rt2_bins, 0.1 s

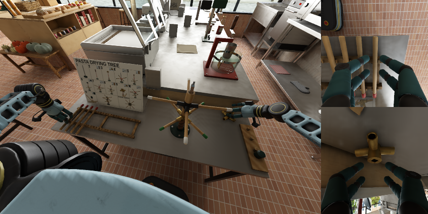R 654 -224 848, 45 53 -72, -76 65 0, 45, tips 19 -31 131, 19 31 131, -19 30 131, -19 -30 131. L 234 683 828, 0 0 -100, -15 99 0, 21, tips 19 18 131, 19 -19 131, -19 -18 131, -19 19 131. Base. Camera 123 30 1368, 58 23 -78, 37 -93 0

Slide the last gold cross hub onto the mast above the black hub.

0 128 128 127 128 128 128 152 128 128 128 128 128 128 128 128 128 128 128 128 128 128 128 128 128 128 207 128 128 128 128 128 128 128 128 128 128 128 128 128 128 128
